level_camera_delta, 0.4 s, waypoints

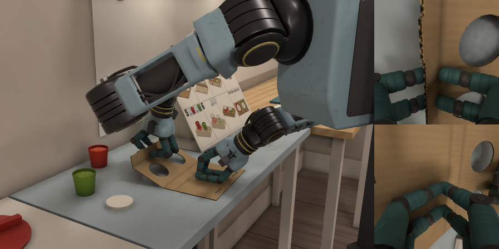R 49 436 996, -64 70 31, -64 -71 30, 0, tips 19 2 128, 19 10 132, -19 10 132, -19 2 126. L -93 420 1066, -20 97 10, 87 22 -43, 2, tips 19 9 105, 19 -9 106, -19 -9 106, -19 6 102. Base. Camera 1307, 0 29 96, 100 0 0

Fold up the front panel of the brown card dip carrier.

R499504501501500501500t500520486i500458468m500458468r500527477 L498495501518500537498t500497496i500511489m500512488r500493496 B500500500
